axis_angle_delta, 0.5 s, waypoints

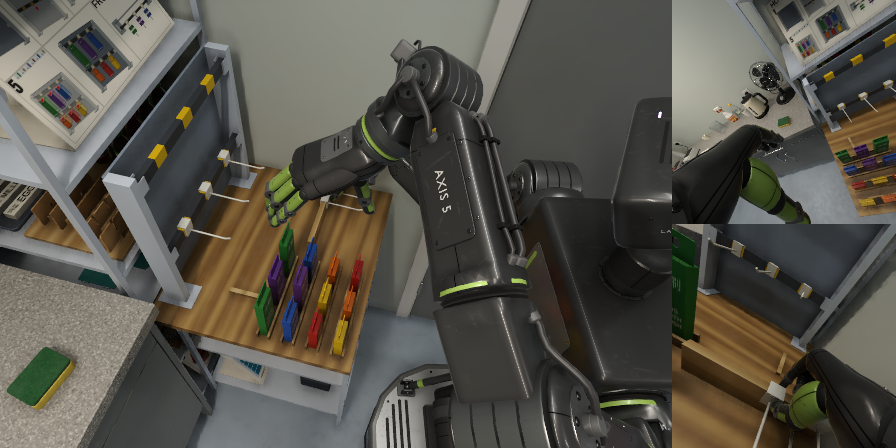R 420 -520 62, 23 12 -97, 95 -23 19, 8, tips 15 30 125, 15 63 126, 7 43 74, -10 40 66, -22 39 60. L 422 -66 583, 0 0 -100, -100 0 0, 96, tips 15 12 123, 21 -106 124, 4 -106 125, -13 -107 122, -28 -104 102. Base. Camera 418 304 1044, -2 -59 -80, -100 -2 4

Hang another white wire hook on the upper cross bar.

right position: 0.2 0.1 3.0; gripper: 0.0; thumb: 0.1 1.3 -0.4; index: 0.2 -1.6 -0.5; middle: 0.0 0.0 -0.5; ring: 0.0 0.0 -0.5; little: 0.1 0.0 -0.4
left position: 0.0 0.0 0.0
base: 0.0 0.0 0.0
